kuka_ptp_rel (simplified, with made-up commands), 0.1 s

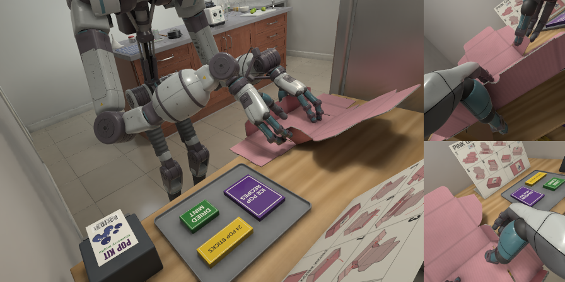R joints 38 18 -39 110 3 -83 112, 707 16 951, 39 61 -69, 64 -72 -27, 63, tips 22 16 153, 30 99 155, 6 100 154. L joints 13 13 -6 118 7 -62 8, 641 199 878, 30 -2 -95, -95 8 -30, 119, tips 21 11 152, 30 -129 153, 6 -133 154. Torso joints 546. Base. Camera 1120 -558 1363, -68 49 -54, 65 75 -14

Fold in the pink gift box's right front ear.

R: PTP_REL {A1 -0.31, A2 2.05, A3 0.13, A4 2.28, A5 1.70, A6 1.82, A7 -2.55}
R: GRIP(63.8)
R: SET_index({index_x -0.1, index_y 1.1, index_z 0.0})
L: GRIP(118.3)
